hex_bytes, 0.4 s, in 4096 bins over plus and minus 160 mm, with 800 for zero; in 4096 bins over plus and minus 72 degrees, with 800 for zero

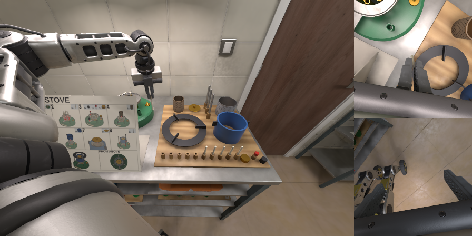R 432 266 -114, 0 100 0, 84 0 -54, 110. L -120 274 471, -4 99 16, 96 -1 27, 6. Base. Head 33 41. Camera 479, 0 66 75, 100 0 0

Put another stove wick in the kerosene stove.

800800800800800800000C245B77FD824801745F26800800800800800
